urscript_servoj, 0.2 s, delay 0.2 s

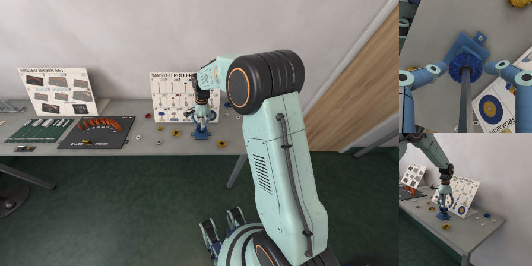R joints 1 28 84 0 58 14, 533 -10 95, -1 -1 -100, 97 -25 -1, 60, tips 0 -38 146, 33 19 146, -33 19 146. Torso joints 189. Base. Camera 50 183 634, 60 -22 -77, -35 -94 0
servoj([0.0157, 0.4875, 1.4735, -0.0035, 1.0065, 0.2439])
rq_move(147)
set_thumb([0.000, -0.038, 0.146])
set_index([0.033, 0.019, 0.146])
set_middle([-0.033, 0.019, 0.146])
set_torso([0.189])
set_base([0.000, 0.000, 0.0000])

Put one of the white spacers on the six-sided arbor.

servoj([0.0157, 0.4809, 1.4695, -0.0035, 1.0173, 0.2438])
rq_move(136)
set_thumb([0.000, -0.041, 0.146])
set_index([0.036, 0.020, 0.146])
set_middle([-0.036, 0.021, 0.146])
